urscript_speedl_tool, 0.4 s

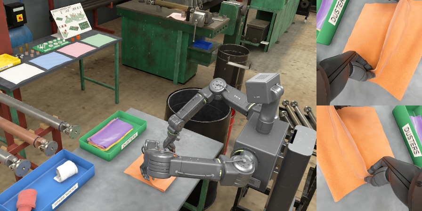R 154 1157 1359, 49 87 -4, -87 49 7, 0, tips 13 37 104, 21 44 106, 3 41 105, -11 39 103, -23 40 92. L 39 1157 1166, 27 87 -41, 48 -49 -72, 0, tips 13 -32 105, 17 -44 106, 2 -41 106, -11 -38 103, -23 -40 92. Base. Camera 2010, 3 53 85, 100 -6 0

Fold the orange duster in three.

speedl(in_tool([-0.003, 0.005, -0.004, -0.02, 0.03, 0.01]), a=5) # right
rq_move(226) # right
set_thumb([-0.005, -0.068, 0.016]) # right
set_index([0.004, 0.057, 0.012]) # right
set_middle([-0.001, 0.042, 0.006]) # right
set_ring([-0.001, 0.041, 0.001]) # right
set_little([-0.003, 0.040, 0.002]) # right
speedl(in_tool([-0.004, 0.000, -0.004, 0.04, -0.01, 0.02]), a=5) # left
rq_move(224) # left
set_thumb([-0.004, 0.068, 0.017]) # left
set_index([0.003, -0.053, 0.011]) # left
set_middle([-0.003, -0.052, 0.007]) # left
set_ring([-0.001, -0.045, 0.001]) # left
set_little([-0.004, -0.045, 0.002]) # left
set_base([0.000, 0.000, 0.000])
